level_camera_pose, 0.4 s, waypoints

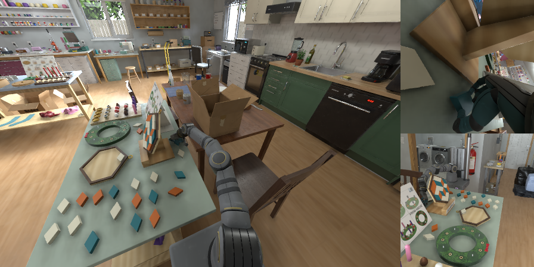R -163 639 697, 7 91 40, -99 0 15, 22, tips 13 15 90, 14 62 91, 5 37 60. Base. Camera 1449, 0 63 78, 100 0 0
R459660424507591540401500515022t500500500i500500500m500500500 B500500500

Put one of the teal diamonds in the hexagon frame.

R463645416508592539403499523007t500503499i501497499m500500497
